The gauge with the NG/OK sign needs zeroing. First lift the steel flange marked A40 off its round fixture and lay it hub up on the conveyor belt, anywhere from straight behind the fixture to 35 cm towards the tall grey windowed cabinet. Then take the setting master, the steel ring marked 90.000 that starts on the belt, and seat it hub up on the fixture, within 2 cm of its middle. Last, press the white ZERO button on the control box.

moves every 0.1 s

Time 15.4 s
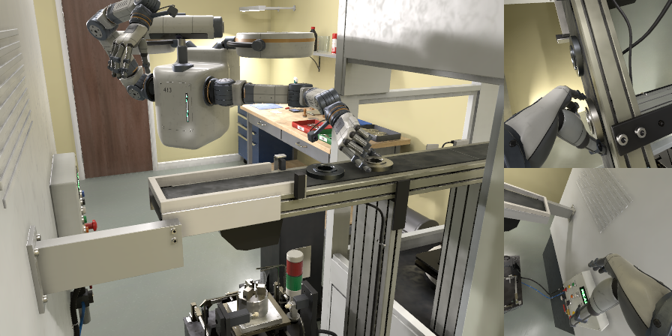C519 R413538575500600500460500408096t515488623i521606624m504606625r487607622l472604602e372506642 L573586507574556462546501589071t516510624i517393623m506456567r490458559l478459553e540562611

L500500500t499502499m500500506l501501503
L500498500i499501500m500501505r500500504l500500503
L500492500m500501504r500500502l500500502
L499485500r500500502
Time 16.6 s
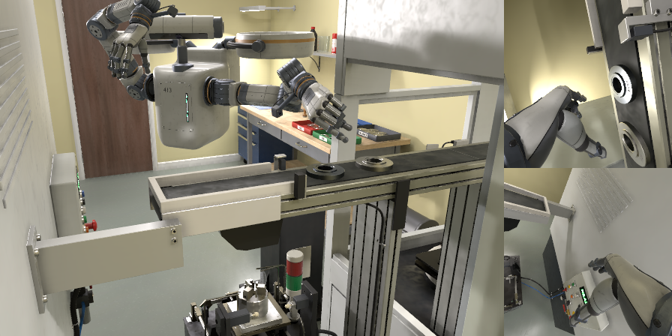C519 R413538575500600500460500408096t515488623i521606624m504606625r487607622l472604602e372506642 L552565498579556477527500596070t516512623i515398625m506456574r490460566l478461560e528560593

L471489488500493499500
L480493491500495499500
L490496495
L497499499500499500500
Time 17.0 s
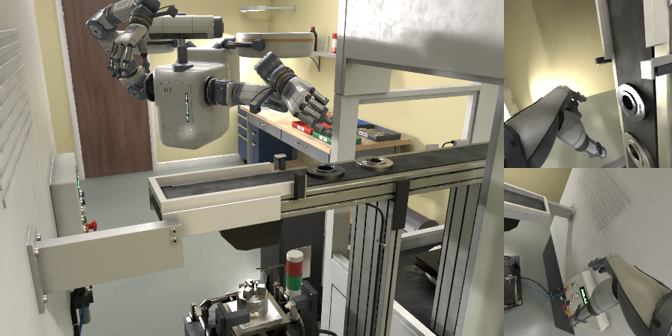C519 R413538575500600500460500408096t515488623i521606624m504606625r487607622l472604602e372506642 L543561494581556484519500598070t516512623i515398625m506456574r490460566l478461560e521558585

L500500500
hold
hold
hold
L499508499500502500500
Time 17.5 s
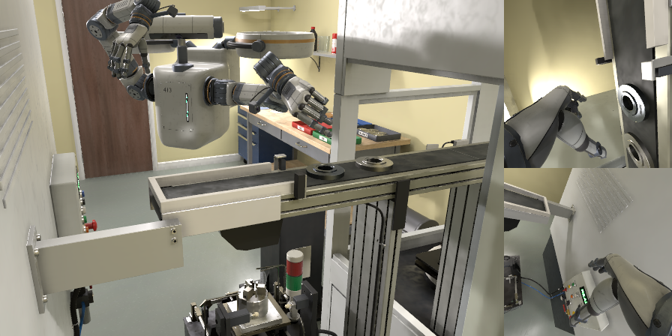C519 R413538575500600500460500408096t515488623i521606624m504606625r487607622l472604602e372506642 L542561494581556484519500598070t516512623i515398625m506456574r490460566l478461560e520558585

L499516498500504500500
L498524498500506500500
L496530497500508500500
L496535497500507500500
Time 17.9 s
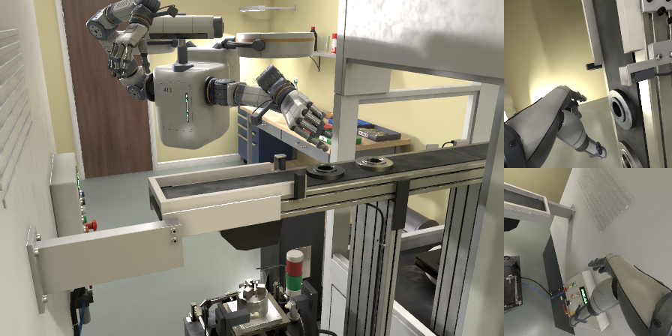C519 R413538575500600500460500408096t515488623i521606624m504606625r487607622l472604602e372506642 L541571493580556477528500596070t516512623i515398625m506456574r490460566l478461560e524562588

L497536497500506500500
L499532499
L499525500
L500516500
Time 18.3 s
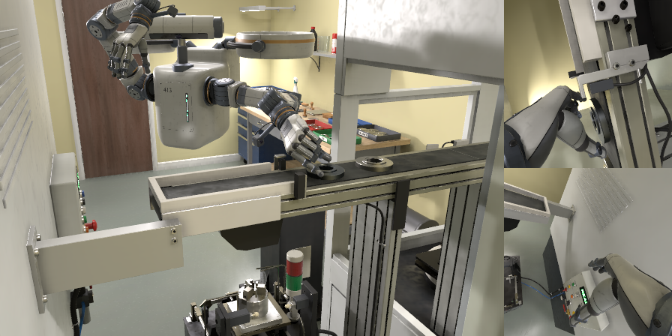C519 R413538575500600500460500408096t515488623i521606624m504606625r487607622l472604602e372506642 L540584492578556473533500595070t516512623i515398625m506456574r490460566l478461560e527565591

L500510500
hold
hold
L500501499i500496499
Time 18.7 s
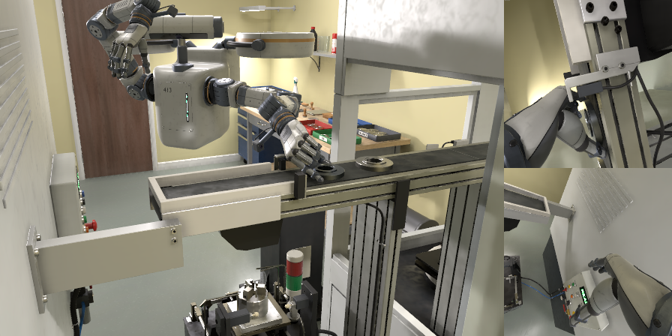C519 R413538575500600500460500408096t515488623i521606624m504606625r487607622l472604602e372506642 L540587492578556473533500595070t515512623i515397625m506456574r490460566l478461560e528566592

Li501495498
hold
Li501497499
hold
Lt501499500
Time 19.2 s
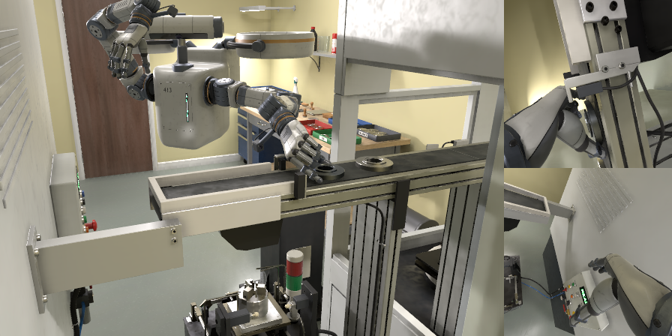C519 R413538575500600500460500408096t515488623i521606624m504606625r487607622l472604602e372506642 L540587492578556473533500595073t515512622i515392623m506456574r490460566l478461560e527566592

Lt500495502i500505502
Lt500488502i500513502
Li500513502
Lt501496501i501508501
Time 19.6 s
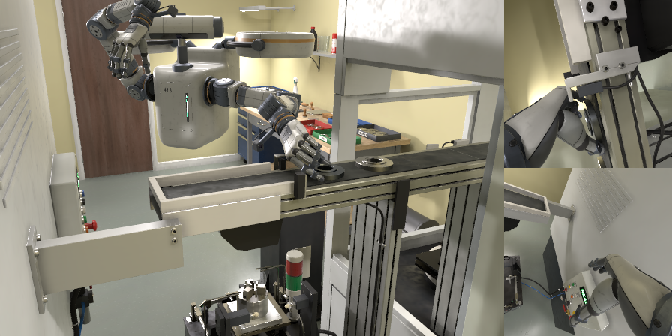C519 R413538575500600499460500408096t515488623i521606624m504606625r487607622l472604602e372506642 L540587492578556473532500595061t515506624i515404625m506456574r490460566l478461560e527566592

Li500506500
Lt501485502i501513502r500500499l501500499
Lt501465501i502531500m500500497r500500497l501500498
Lt503447496i505546494l501500497
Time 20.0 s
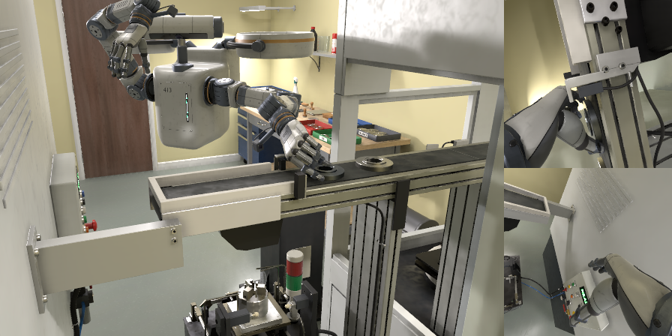C519 R413538575500600500460500408096t515488623i521606624m504606625r487607622l472604602e372506642 L540587492578556473533500595058t515505624i514407626m506456572r490460564l479460558e527566592

Lt503448495i505548492m500500497r500500497
Lm500500497r500500497l500500498
Lt502450495i504549492m500500497r500500497l500500498
Li504548492m500500497r500500497l500500498
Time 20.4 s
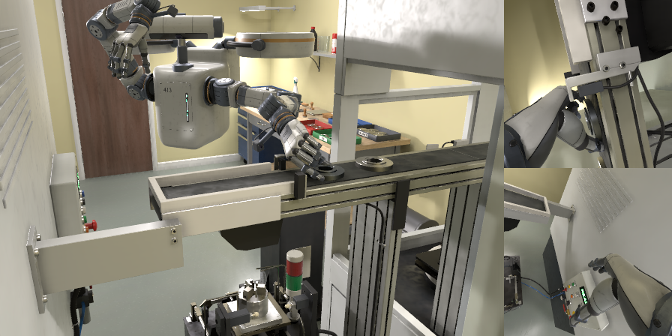C519 R413538575500600499460500408096t515488623i521606624m504606625r487607622l472604602e372506642 L540587492578556473532501595057t515503625i515406626m506456569r490460561l479460555e528566592

Lm500500497r500500497l501499498
hold
L500498499m500500497r500499497l500499498e501495500
L500493499
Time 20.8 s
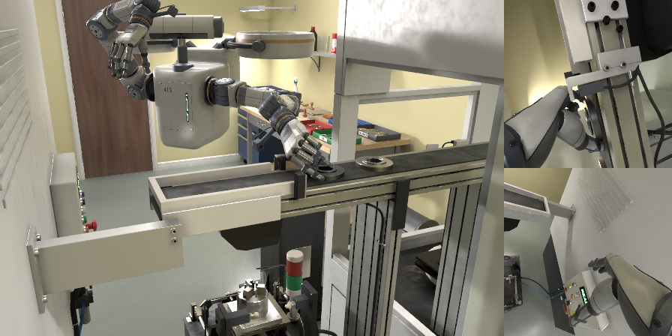C519 R413538575500600500460500408096t515488623i521606624m504606625r487607622l472604602e372506642 L540586492578556473533500595057t516503625i517406626m506456565r490460558l479459553e528565592

L499482501
L498471504i502550492m500499498r500499499l500499498
L495466518499499500500
L492471534499497500500
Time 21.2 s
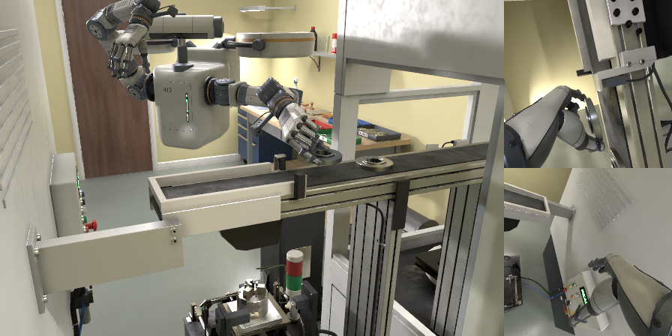C519 R413538575500600500460500408096t515488623i521606624m504606625r487607622l472604602e372506642 L539576497579556473532500595057t516503625i520405626m506455563r490459557l478458551e528563593

L491480546500494499500t503452495i500551491r500499499
L490489551500493499500
L489495552500493500500
L488496553500493500500i500551491r499499500
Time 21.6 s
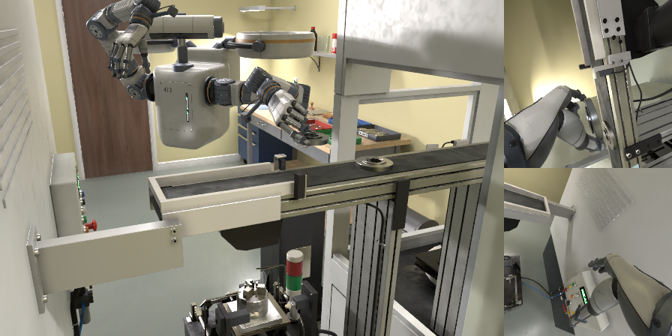C519 R414538575500600500460500408096t515488623i521606624m504606625r487607622l472604602e372506642 L534572519581555480523500597058t517503625i519405626m506455563r490458556l478458551e536561604

L488497554500492500500
L488501553500492500500
L488510551500493500500
L487519548500494499500
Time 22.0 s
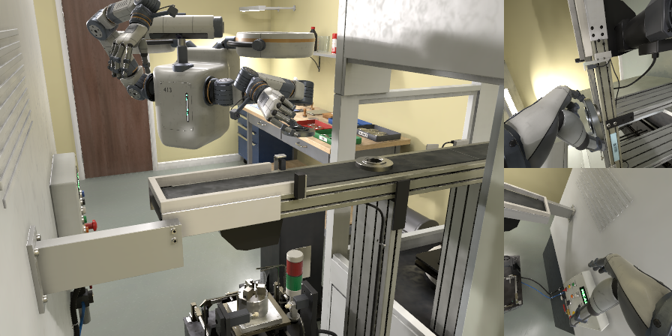C519 R413538575500600500460500408096t515488623i521606624m504606625r487607622l472604602e372506642 L529574541583555488514501599058t519503625i516405625m506455563r490458556l478458551e541560614

L487529542501494499500e506501515
L488538535501495500500e503501510
L489544526500496500500e503501505
L490548520500496500500
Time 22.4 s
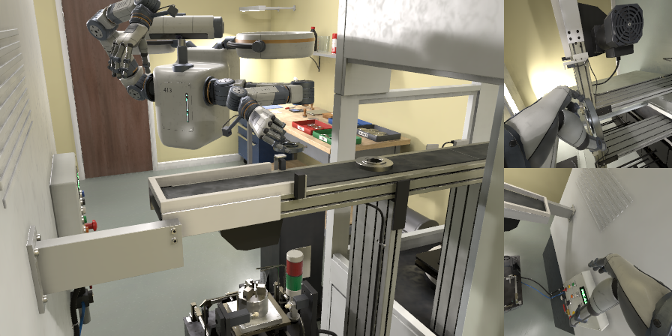C519 R414538575500600500460500408096t515488623i521606624m504606625r487607622l472604602e372506642 L524592555584554493508501600058t519503625i516405625m506455563r490458556l478458551e542560619

L490552517
L490552516500497500500t499452495
L489551515500497500500
L488551513500497500500
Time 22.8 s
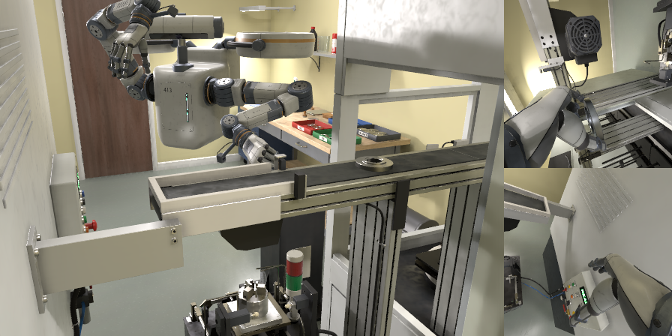C519 R413538575500600500460500408096t515488623i521606624m504606625r487607622l472604602e372506642 L520614562584554497504501600058t519503625i516405625m506455563r490458556l478458551e540562612

L487552510501497500500
L487552507501497500500t498452495
L486552505500497500500
L485552503500497500500
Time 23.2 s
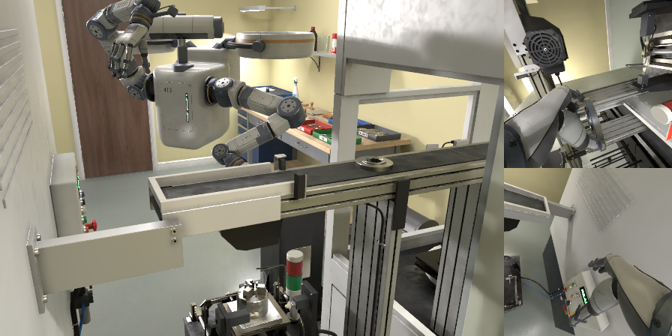C519 R413538575500600500460500408096t515488623i521606624m504606625r487607622l472604602e372506642 L514638565585553501499500600058t518503625i516405625m506455563r490458556l478458551e531573598

L484551499500497501500e471531476
L484551496500497501500e469530479
L483550493500497500500
L483549491500498500500t498452495
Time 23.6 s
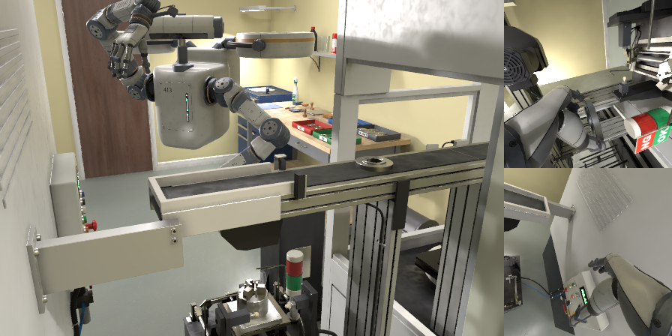C519 R413538575500600500460500408096t515488623i521606624m504606625r487607622l472604602e372506642 L508660563585553505494500600058t518503625i516405625m506455563r490458556l478458551e518588589

L483549490500498501500
L483549490500497501500
L485550490500498500500
L488550492500498500500e461531505
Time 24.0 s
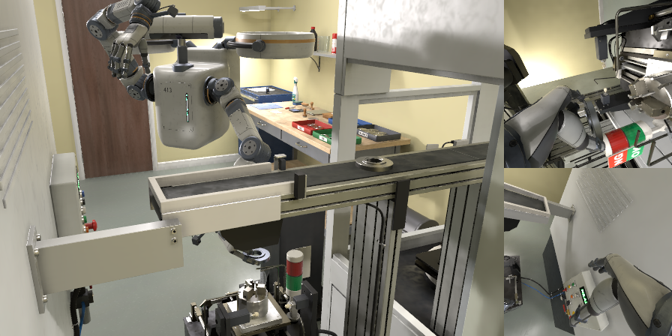C519 R413538575500600500460500408096t515488623i521606624m504606625r487607622l472604602e372506642 L501683559585552509490500599058t517503625i516405625m506455563r490458556l478458551e502603588

L492544495e465526509
L496538497e470523513
L499530499e476518513
L500519499e484512509
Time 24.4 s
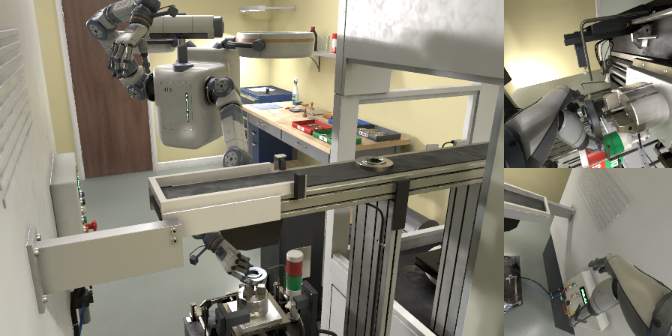C519 R413538575500600500460500408096t515488623i521606624m504606625r487607622l472604602e372506642 L499699558584553509489500599058t517503625i516405625m506455563r490458556l478458551e488613593

L500510499
hold
L500499500
hold
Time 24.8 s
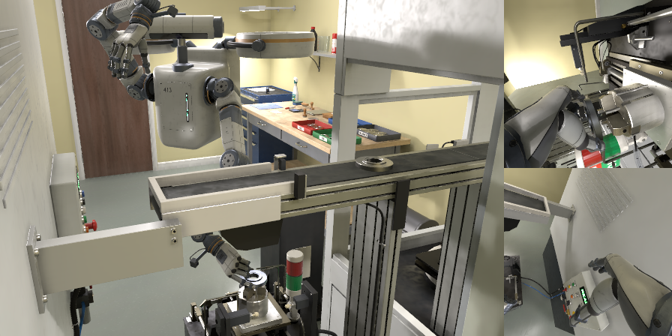C519 R413538575500600500460500408096t515488623i521606624m504606625r487607622l472604602e372506642 L499701558584553509489500599058t517503625i516405625m506455563r490458556l478458551e485615594

hold
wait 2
L500499499t498452495
hold
hold
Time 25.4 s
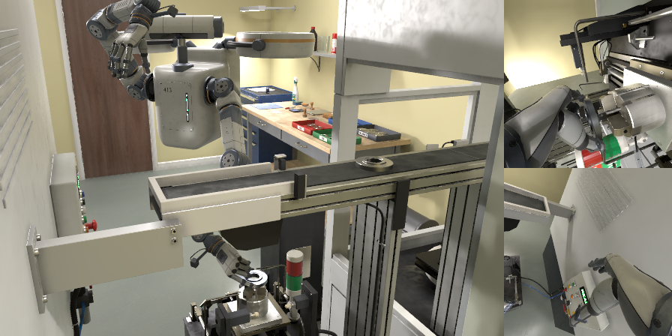C519 R413538575500600500460500408096t515488623i521606624m504606625r487607622l472604602e372506642 L500701557584553509489500599058t516503625i516405625m506455563r490458556l478458551e486615594

hold
L499501501
L499503503
L499503504
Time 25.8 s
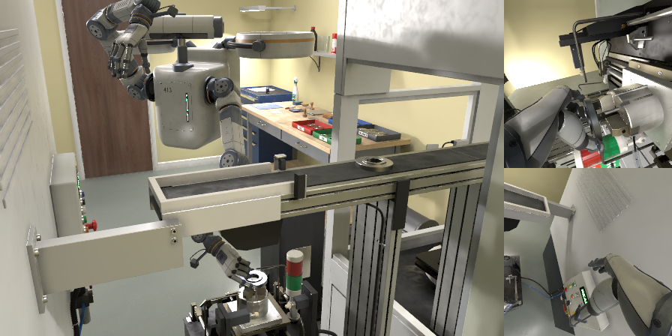C519 R413538575500600500460500408096t515488623i521606624m504606625r487607622l472604602e372506642 L499702558584553509489500599058t515503625i516405625m506455563r490458556l478458551e485616595

L500503502
L500504500
L499504500
L499504500
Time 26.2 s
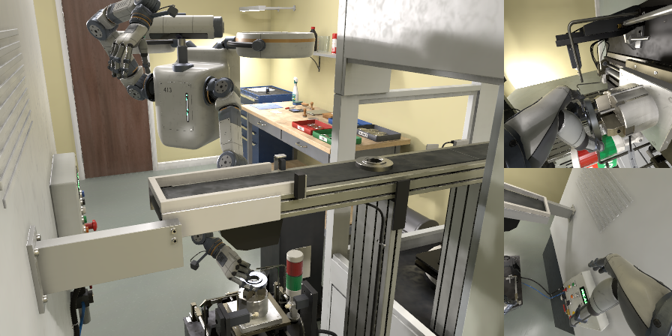C519 R413538575500600500460500408096t515488623i521606624m504606625r487607622l472604602e372506642 L499704558584553509489501599057t513502625i516405625m506455563r490458556l478458551e483617597

L500505500t503453495
L500506501
L500498500t508453495i503552491
Lt511453496
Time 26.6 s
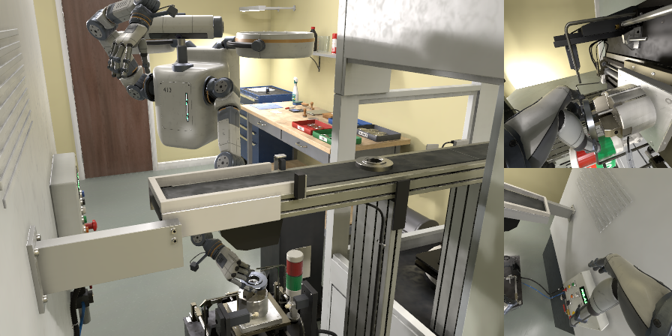C519 R413538575500600500460500408096t515488623i521606624m504606625r487607622l472604602e372506642 L499704558584553509489500599057t510502624i517404625m506455563r490458556l478458551e482618597

hold
hold
hold
hold
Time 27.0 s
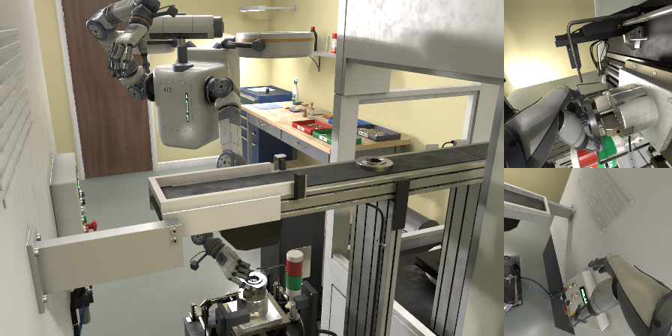C519 R413538575500600500460500408096t515488623i521606624m504606625r487607622l472604602e372506642 L499704558584553509489500599057t513502625i517405625m506455563r490458556l478458551e483617597

L499499501
L498498501t507453495
L497498501
L498497501
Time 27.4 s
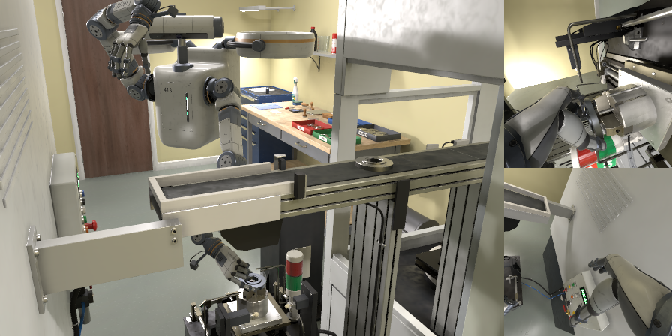C519 R414538575500600500460500408096t515488623i521606624m504606625r487607622l472604602e372506642 L499704559584553509489500599058t520503625i517405625m506455563r490458556l478458551e483617597

hold
Lt499453495
hold
hold
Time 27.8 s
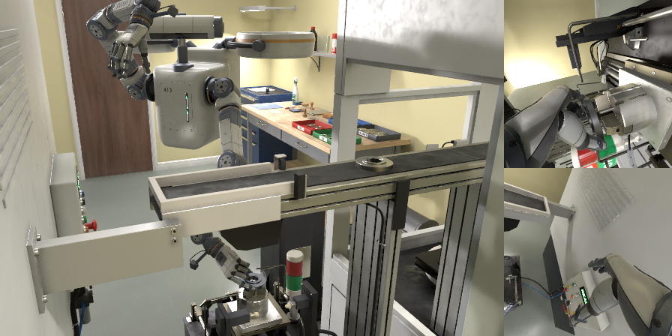C519 R414538575500600500460500408096t515488623i521606624m504606625r487607622l472604602e372506642 L499704559584553509489500599057t520502625i516405625m506455563r490458556l478458551e483617597

L498500500t497453495
L498501500
L498503500
L499504500
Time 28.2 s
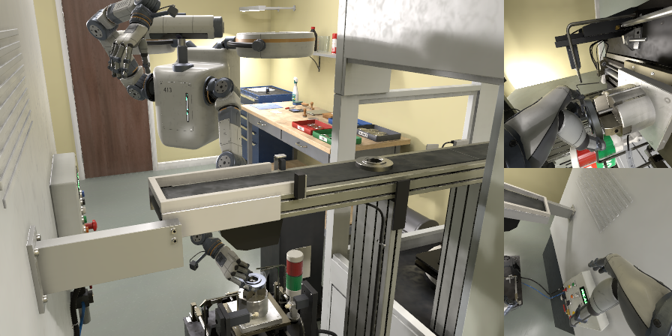C519 R413538575500600500460500408096t515488623i521606624m504606625r487607622l472604602e372506642 L499705559584553509489500599057t518502625i516404625m506455563r490458556l478458551e482618597

L499504500
L499503500
L499503500
L499504500
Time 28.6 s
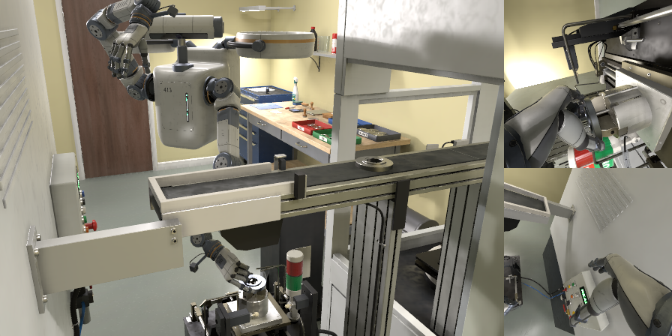C519 R413538575500600500460500408096t515488623i521606624m504606625r487607622l472604602e372506642 L499706559584553509489501599057t515502625i516404625m506455563r490458556l478458551e479619599

L499505500
L500499500
hold
hold
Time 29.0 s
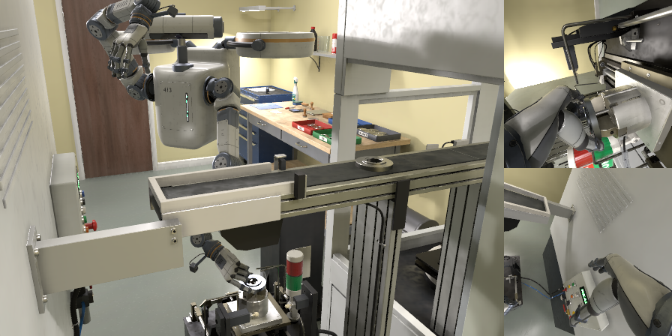C519 R413538575500600500460500408096t515488623i521606624m504606625r487607622l472604602e372506642 L498706559584553509489501599057t515502625i516404625m506455563r490458556l478458551e479619599

hold
L500499500
hold
L500500500t501473500i500531499
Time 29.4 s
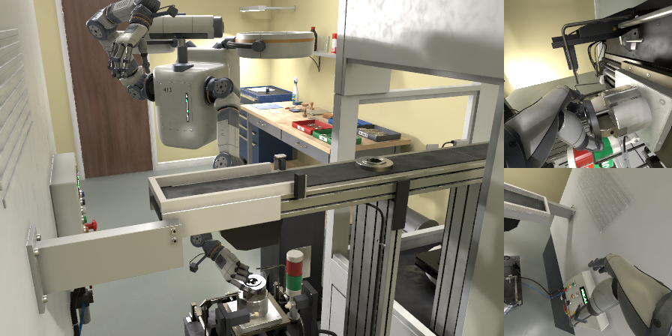C519 R413538575500600500460500408096t515488623i521606624m504606625r487607622l472604602e372506642 L498706559584553509489501599057t515502625i516404625m506455563r490458556l478458551e479619599

Lt500493501i500508501
L500500500t500501500i500498500
Lt500502500i501496500
Lt500505500i500493500m500500501r500500501l500500501
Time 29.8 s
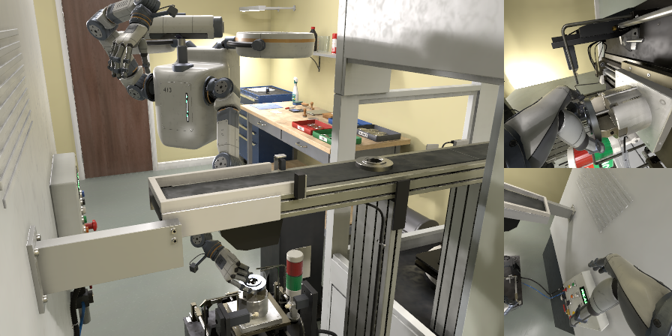C519 R413538575500600500460500408096t515488623i521606624m504606625r487607622l472604602e372506642 L499706559584553509489501599062t515505624i516402625m506455563r490458556l478458551e479619599

Lt500507499i500493499m500501505r500501502l500502504
Li499495499m500502507r500502506l500501503
Lm500502508r500501504l501502505
Lm500500506l501500503
